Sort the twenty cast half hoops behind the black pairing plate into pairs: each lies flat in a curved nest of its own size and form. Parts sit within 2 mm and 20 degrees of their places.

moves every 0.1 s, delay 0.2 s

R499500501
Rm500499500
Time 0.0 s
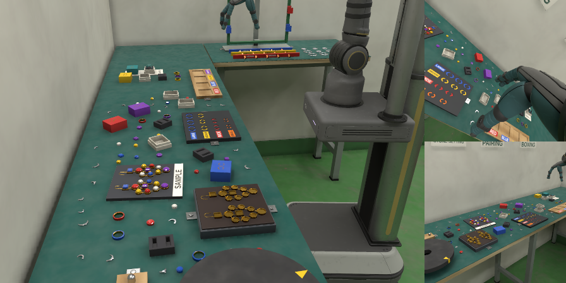C526 R521550548500600500400500502080t513490603i518589604m503590605e618517581

Ri498500500m500484499
Ri496500500m500463488
Ri496500500m501452468
Ri497500500m502462462
Rm502482471
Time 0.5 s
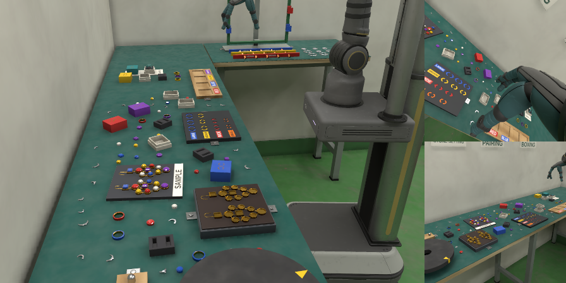C526 R520551548500600500400500502074t513490603i515589604m503565601e618517581

hold
Rm500498494
Rm500499496
R500502501m500500497
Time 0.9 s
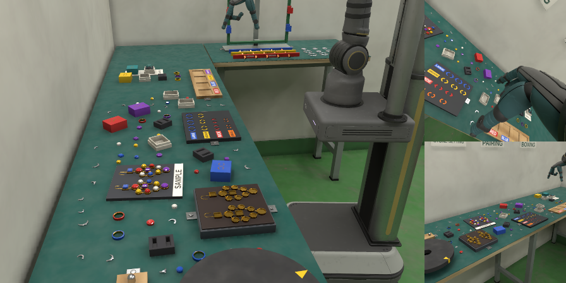C526 R520551548500600500400500502061t513490603i513589604m505537566e618517581

R500509501e500509500
R500519501e500518500
R499527500e500526500
R499530500e500528500
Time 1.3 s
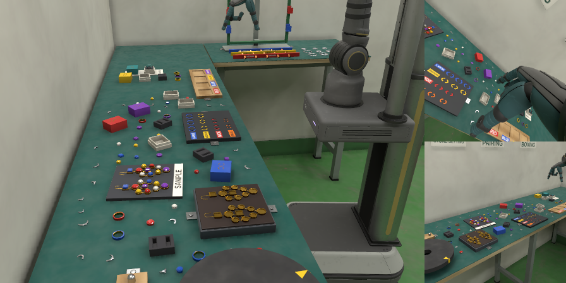C526 R520552548500600500400500502061t513489603i513589604m505537563e618517581

R499527501e500528500
R500521501e500525500
R500511501
hold
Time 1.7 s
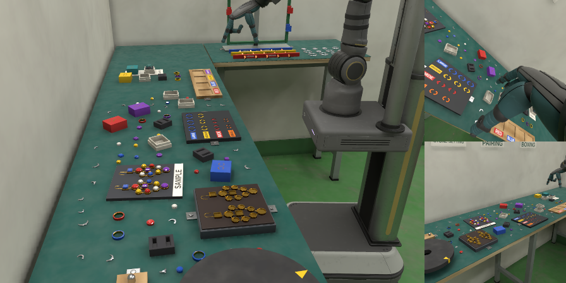C526 R520561548500600500400500502061t513489603i513589604m505537563e618526581

hold
hold
R499503497500499500500t500504501i499496501
R498505491500497500500t500508501i499491500
R497511482500494500500t500511497i500489496
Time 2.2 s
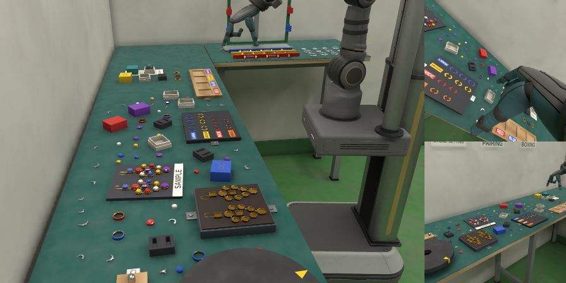C526 R521563548500600500400500502061t513489603i513589604m505537563e618530581

R496516475500492500500t500513490i500487488
R496523468500489500500t500512487i500489487
R496529463500488500500t500510489i500490491
R495535460500487500500t501511493i501490496
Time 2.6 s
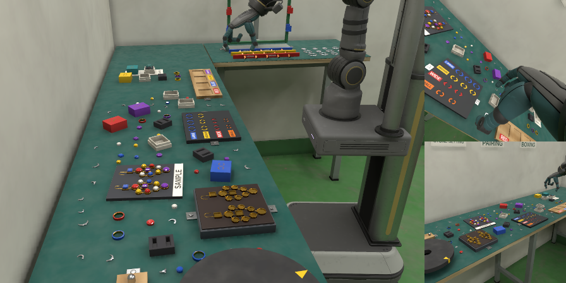C526 R520567542500600500400500496039t513503599i513573598m505537563e616530581

R495539458499486500500t500510497i501490499
R495542458499486500500t501510499i501492500
R495545458499486500500t501509500
R495546458500486500500t500503500i500499499
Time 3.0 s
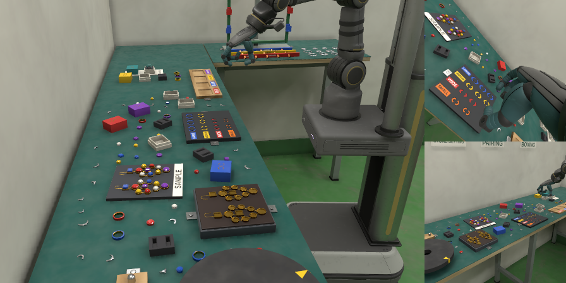C526 R518578529500600500402500481021t513516591i514561592m505537563e611530579

R495546458500486500500t500499499i501496498m500500499
R496545458499486500500t499495500i500497500
R496544459499487500500t500501500
R495544459499487500500t501503500
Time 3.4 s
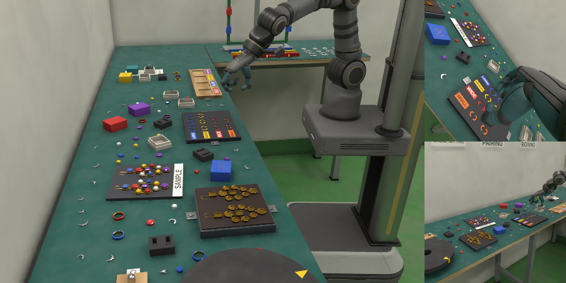C526 R517593515500600501406500466014t514520590i514557591m505537562e602532575

R495545459499487500500t501504500m500500501
R496547461500487500500t501504499i501495498m500500499
R496547465500488500500t501509497i502490496m500500497
R497540473500491500500t500501500i500501500m500500501
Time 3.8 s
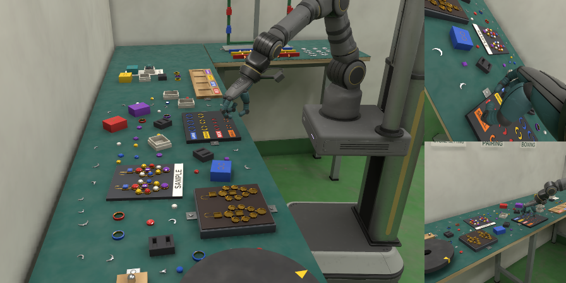C526 R515608501500600500412500452012t514522590i514556592m505537562e592536569

R498531481499494500500m500500501
R498518489
R499508496499498500500m500500501
R499502499
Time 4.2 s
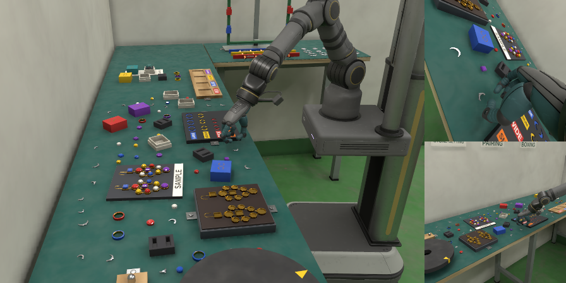C526 R515621492501600501417501444008t515524590i515554591m505537562e584542563

hold
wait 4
R500498502
hold
hold
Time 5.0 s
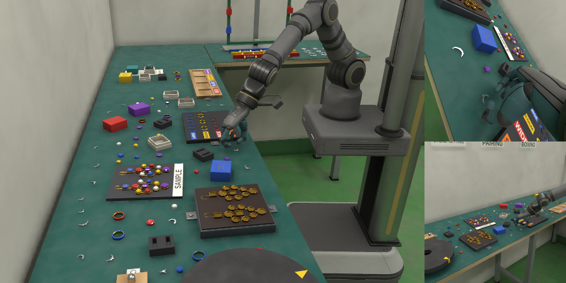C526 R514622491500600500418500443010t514523590i515556591m505537563e583543562

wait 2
R500501501
R501502500
R502504499
R502505498500501501500
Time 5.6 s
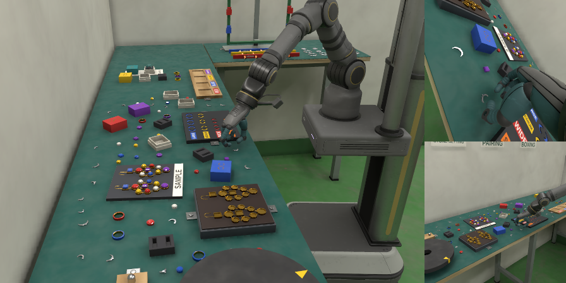C526 R514622492500600500418500443010t514523590i515556591m505537563e583543562

R502505498
R501505499
R501505500
R500505501
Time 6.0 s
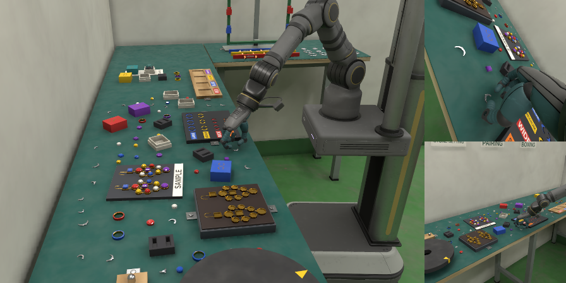C526 R515623491500600500418500443010t514523590i515556591m505537563e583543561

R500505500
R500505500
R500505500
R500499501
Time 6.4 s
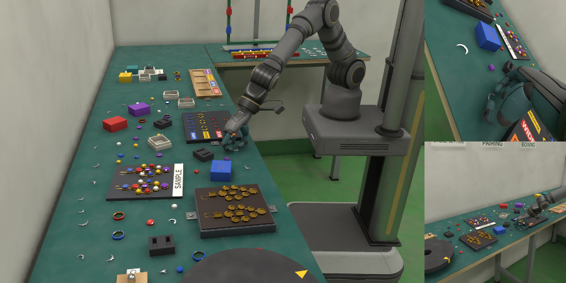C526 R515625491500600500418500443010t514523590i515556591m505537563e583544560

R500499501
hold
Ri500500501
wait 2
Rt500501500i500499500
Rt500505500i500495500
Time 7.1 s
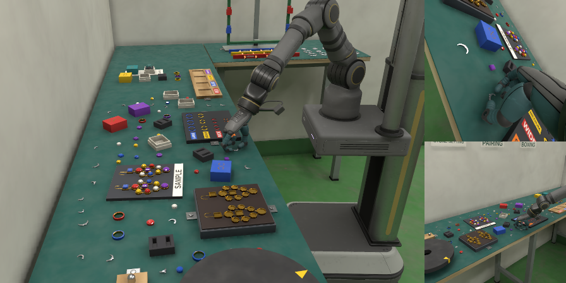C526 R515625491500600500418500443010t514523590i515556592m505537563e583544560

hold
Ri500495500
Ri500495500
Rt500498500i500499500
Rt501501498i501497498m500500498
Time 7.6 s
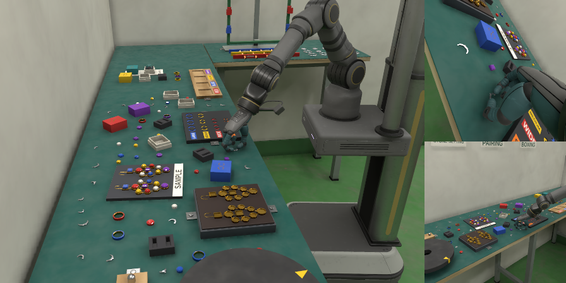C526 R515625491500600500418500443005t514527591i515552592m505537563e583544560

Rm500500497
Rt501504498i501496498
Rt500504499m500500497
Rm500500497
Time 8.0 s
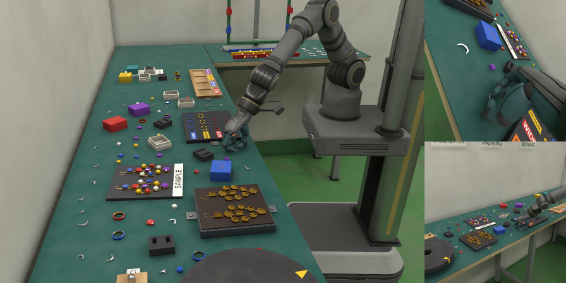C526 R515626491500600500418500443005t515526590i515550591m505537561e583544560

hold
Rm500500497
hold
hold
R500495501m500501498
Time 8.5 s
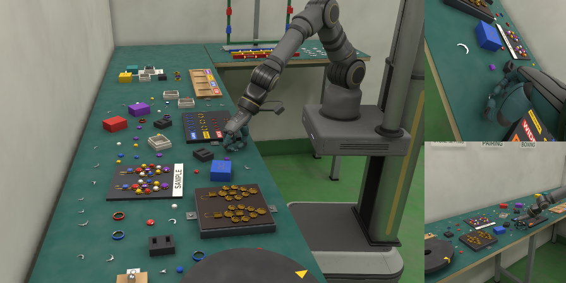C526 R515625491500600500418500443005t515526590i515550591m505537557e583544560

R500489501
R500480501
R499475502500501500500
R493475510500504500500
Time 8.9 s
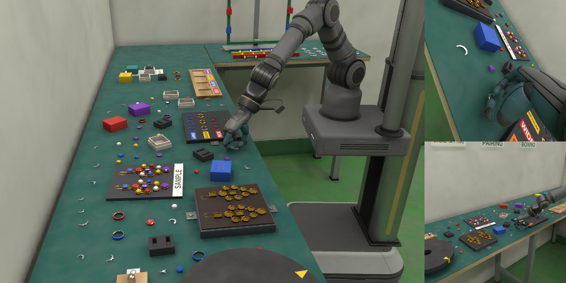C526 R515624491500600500418500443005t515526591i515550591m505538554e583543560

R485479520500508500500
R473486537500515500500
R463494551500521500500
R455503562500526500500
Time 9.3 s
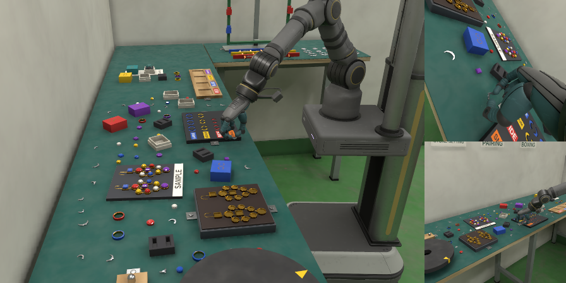C526 R513616494499600500415500448005t515526590i516550591m505538554e585541563

R454510563500526500500
R461515555500523500500
R471516542500517500500
R483512525500510500500
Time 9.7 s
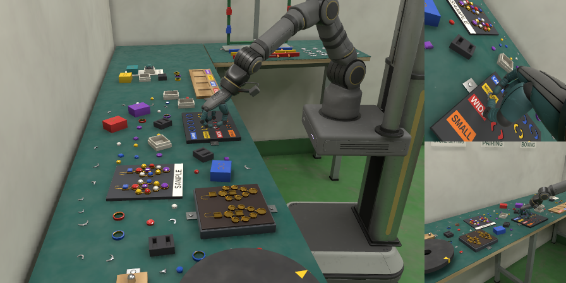C526 R499617513500600500404500473005t515526590i516550591m505538554e584541565

hold
hold
hold
hold
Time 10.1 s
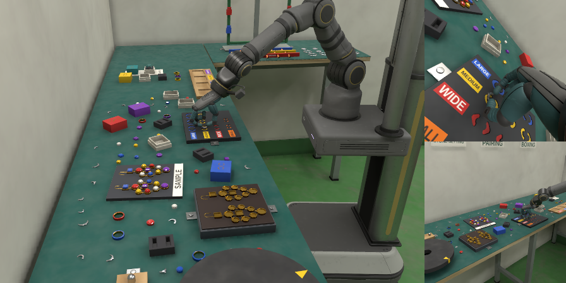C526 R493621521500600500401500484005t515526590i516550591m505538554e581543565

hold
hold
R500500500
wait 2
R500500501
R500502502500499501500
R500503502
R500503502500498500500
R500502501500499500500
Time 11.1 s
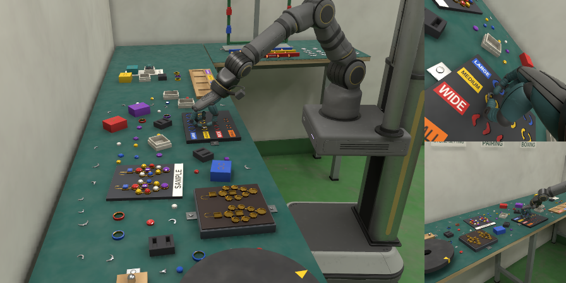C526 R493621521500600500401500484005t515526590i516550591m505538554e581543565

hold
hold
hold
R500500502
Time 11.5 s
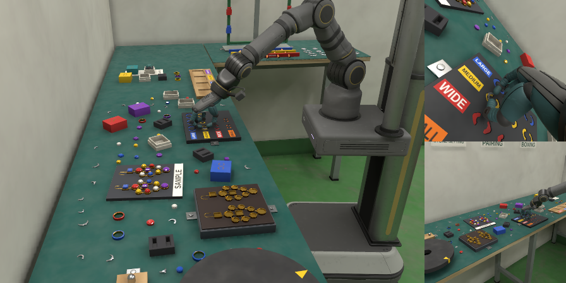C526 R493622521499600500402499483005t515526590i516550591m505538554e580544565

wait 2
Ri500497500
R500499501t500501500i500499500
Rt500499500i500501500
Rt500498500i500502499
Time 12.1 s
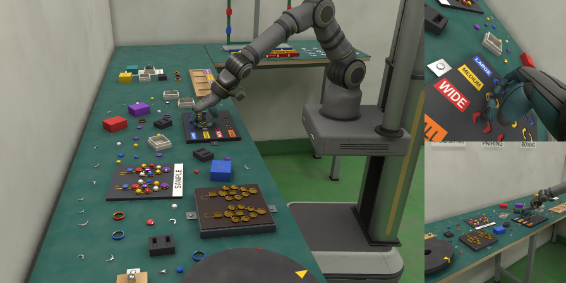C526 R493623521499600500402499483005t515526590i515550591m505538554e581543565

Rt500497500i500503499
Ri500505500m500499503
Ri499504501m500500505
Rm500500505
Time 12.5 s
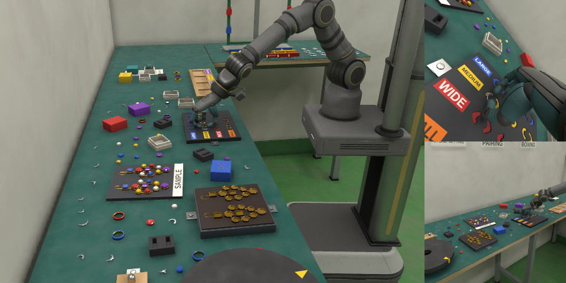C526 R493622522499600500402499483007t515524590i515551591m505538554e581543565

Rm500500505
hold
hold
R500497500
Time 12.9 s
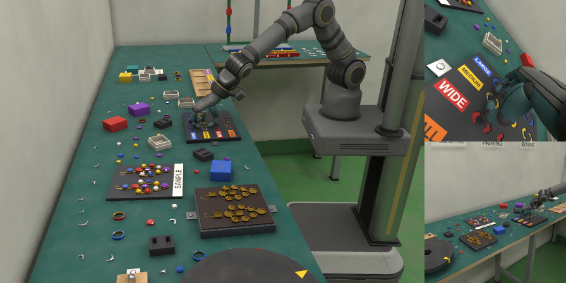C526 R493622522499600500402499483010t515523591i515555592m505537559e581543565

R499494501500501500500
R495492508499505500500m500500501
R489492518498511500500
R480494534497520500500
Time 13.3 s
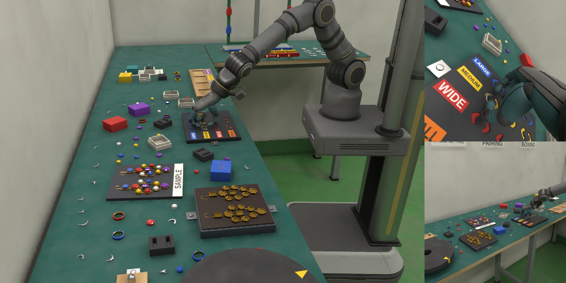C526 R493621522499600500401499483010t515523591i514555592m506537561e581543565

R471496549495529500500
R463498563494538500500
R457499573493544501500
R455500578493548502500
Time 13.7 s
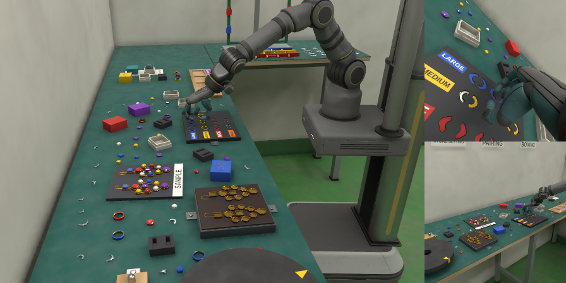C526 R486620532499600497400499506010t515523591i514555592m506537562e580544565

R455500579494548503500
R458502574495546504500
R462504567496541504500
R470506553497532504500
